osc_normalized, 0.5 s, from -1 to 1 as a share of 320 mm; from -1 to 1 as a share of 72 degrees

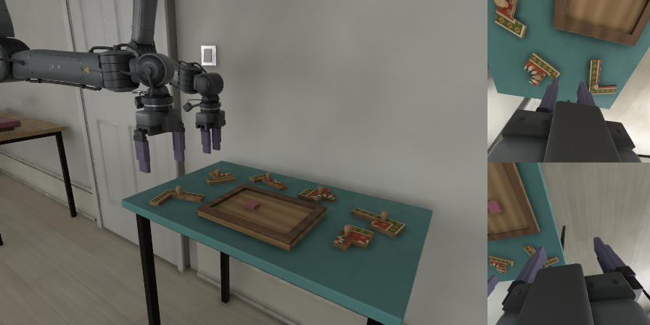R 387 -60 205, 0 0 -100, 0 -100 0, 94. L 282 233 154, 0 1 -100, 0 -100 -1, 38. Base. Camera 947 -515 434, -55 77 -32, 81 58 0

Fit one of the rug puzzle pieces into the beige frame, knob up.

[0.000, 0.000, 0.000, 0.000, 0.000, 0.000, -1.00, -0.161, -0.293, -0.231, 0.000, 0.000, 0.000, 0.19, 0.000, 0.000, 0.000]
